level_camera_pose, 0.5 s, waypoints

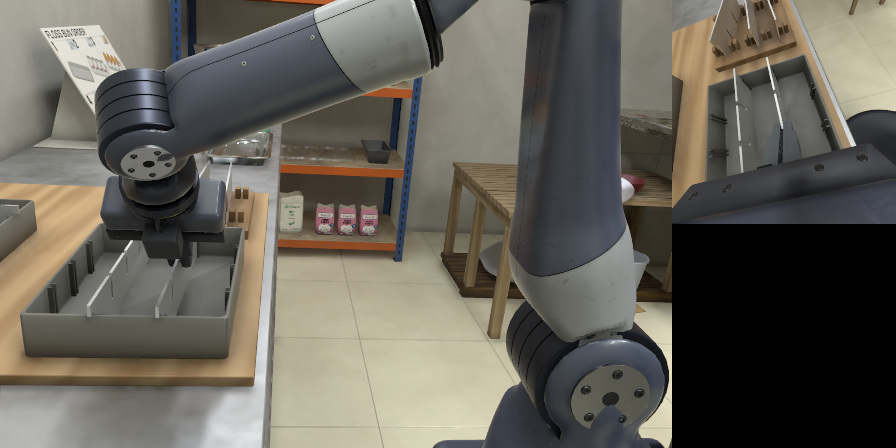R -157 260 602, -5 76 64, 100 0 9, 2. Base. Camera 329, 2 33 94, 100 -7 0
R461565401495576564600500509002 B500500500

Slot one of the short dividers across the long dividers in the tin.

R461566401495576564600500509013
